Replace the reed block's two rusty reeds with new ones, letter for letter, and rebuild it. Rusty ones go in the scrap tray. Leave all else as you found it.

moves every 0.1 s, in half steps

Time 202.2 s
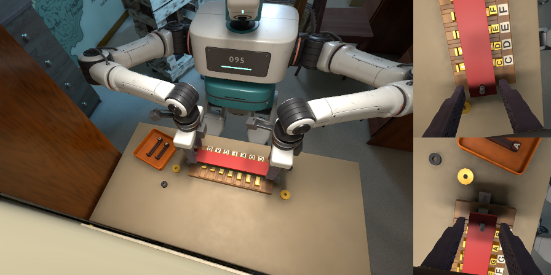C558 R480655333500600500526500596055e417594373 L540655317500600500526500596054e613590333

R451470469500476500500 L541468516500476500500
R428494452500466500500 L560492523500466500500
R421518447500462500500 L567520526500462500500
R421536449500462502500 L562546525500462500500
R424548451500462502500 L552560520500464500500
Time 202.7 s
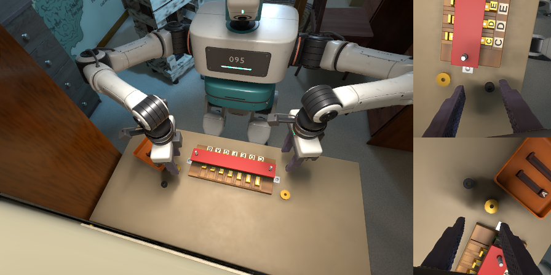C558 R462655321500600500497500600055e412598376 L555656323499600499496501600054e628592341

R435556457500462500500 L539562514502464498500
R448562467500464500500 L524556509502462500500e522518513
R464556477498464500500 L513548504500462500500
R482542489498462500500 L506534501500464500500
R495526495498470500500 L502520502500472500500
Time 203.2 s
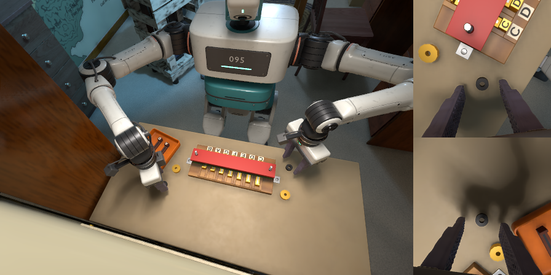C558 R450669314501600501462500593055e410606377 L561670325500600500462500592054e634598344

L500508500
hold
R500498500500500502500
hold
R500500500500500500500
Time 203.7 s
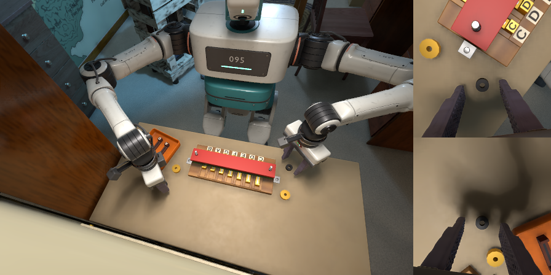C558 R450671313500600500457500590055e410607376 L561671325500600500456500590054e634598344

R500504500500500500483 L500504500500500500483
R500512500 L500512500
R500520500 L500518500
R500524502 L500522500
R500522502 L500522500
